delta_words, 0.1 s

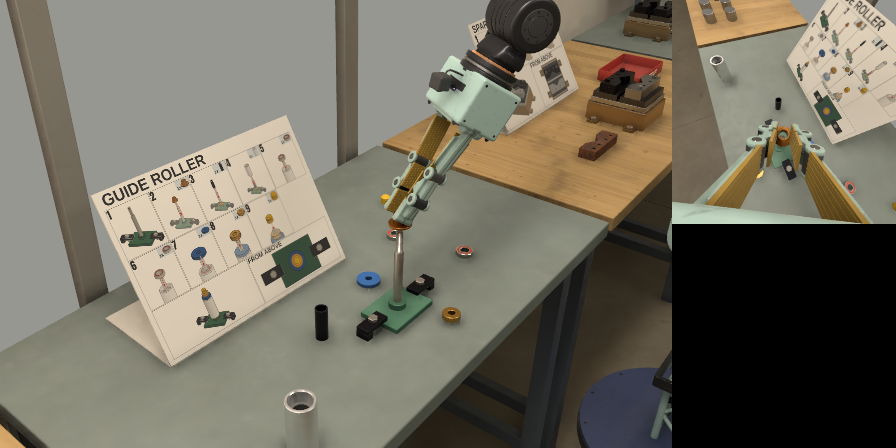R 102 601 1053, -51 84 -17, -32 0 95, 23. Camera 816, -1 52 86, 100 1 0

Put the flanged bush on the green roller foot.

R right 0 tipaway 0 close 23
